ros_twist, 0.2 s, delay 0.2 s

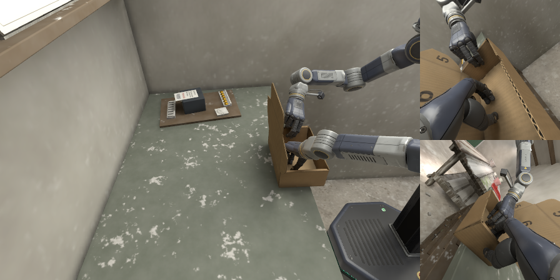R 540 -127 901, 38 21 -90, 0 97 23, 13, tips 16 36 123, 23 64 125, 6 64 125, -10 43 56, -22 42 51. L 562 24 869, 24 -1 -97, -11 99 -4, 24, tips 15 -27 124, 23 -66 125, 6 -66 125, -10 -40 67, -22 -39 59. Base. Camera 792 698 1575, 7 -77 -64, -100 -2 -9

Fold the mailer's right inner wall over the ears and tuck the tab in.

right_twist: {linear: {x: 0.002, y: -0.008, z: 0.003}, angular: {x: 0.31, y: 0.00, z: 0.00}}
right_gripper: {position: 0.000}
right_thumb: {thumb_x: 0.000, thumb_y: 0.000, thumb_z: 0.000}
right_index: {index_x: 0.000, index_y: -0.003, index_z: -0.006}
right_middle: {middle_x: 0.000, middle_y: 0.000, middle_z: 0.000}
right_ring: {ring_x: 0.000, ring_y: 0.000, ring_z: 0.000}
right_little: {little_x: 0.000, little_y: 0.000, little_z: 0.000}
left_twist: {linear: {x: 0.000, y: 0.000, z: 0.000}, angular: {x: 0.00, y: 0.00, z: 0.00}}
left_gripper: {position: 0.025}
left_thumb: {thumb_x: 0.006, thumb_y: 0.000, thumb_z: 0.000}
left_index: {index_x: 0.000, index_y: 0.000, index_z: 0.000}
left_middle: {middle_x: 0.000, middle_y: 0.000, middle_z: 0.000}
left_ring: {ring_x: 0.000, ring_y: 0.000, ring_z: 0.000}
left_little: {little_x: 0.000, little_y: 0.000, little_z: 0.000}
cmd_vel: {linear: {x: 0.000, y: 0.000}, angular: {z: 0.00}}
